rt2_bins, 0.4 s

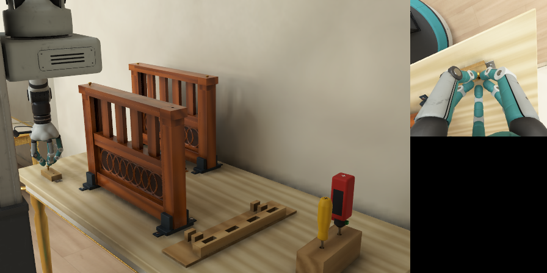R 177 564 56, 0 0 -100, 92 39 0, 19, tips 0 -18 146, 17 -5 145, 10 14 145, -10 14 145, -17 -5 145. Base. Camera -218 -1111 650, 52 80 -30, 84 -55 -1

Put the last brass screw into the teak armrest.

0 127 128 115 128 128 128 218 128 128 128 128 128 128 128 128 128 128 128 128 128 128 128 128 128 128
